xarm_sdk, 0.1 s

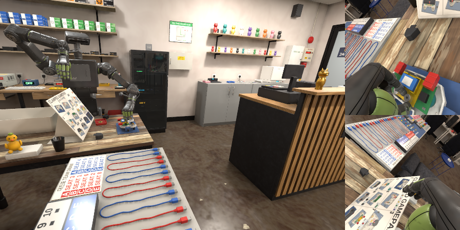R 424 -44 1106, 0 0 -100, 100 0 0, 96, tips 15 -12 123, 21 106 124, 4 106 125, -13 107 122, -28 104 102. L 566 313 805, -1 1 -100, -81 59 2, 3, tips 14 -34 124, 16 -61 124, 7 -44 66, -10 -40 58, -22 -40 53. Base. Camera 1747 138 1244, -86 40 -32, 41 91 4
right.set_servo_cartesian([424.2, -44.5, 1106.4, -179.9, 0.1, 90.0])
right.set_gripper_position(850)
right.move_thumb(15.0, -12.0, 123.1)
right.move_index(21.1, 105.6, 124.2)
right.move_middle(3.9, 106.3, 125.3)
right.move_ring(-12.5, 106.7, 121.6)
right.move_little(-28.2, 104.4, 102.2)
left.set_servo_cartesian([566.5, 312.6, 804.6, 179.1, -0.1, -126.1])
left.set_gripper_position(26)
left.move_thumb(13.8, -34.4, 123.9)
left.move_index(16.2, -61.0, 124.3)
left.move_middle(6.9, -43.6, 65.7)
left.move_ring(-9.6, -40.4, 58.2)
left.move_little(-21.9, -40.5, 52.5)
base.move(0.0, 0.0, 0.0)

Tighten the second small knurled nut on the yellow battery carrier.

right.set_servo_cartesian([423.8, -44.2, 1106.6, -179.9, 0.1, 90.0])
left.set_servo_cartesian([564.3, 314.5, 804.2, 179.3, 0.3, -101.9])
left.set_gripper_position(39)
left.move_thumb(14.7, -32.9, 124.3)
left.move_index(15.8, -63.7, 124.8)
left.move_middle(6.8, -43.7, 67.2)
left.move_ring(-9.7, -40.4, 59.7)
left.move_little(-21.3, -39.9, 53.6)
base.move(-0.2, -0.1, 0.0)
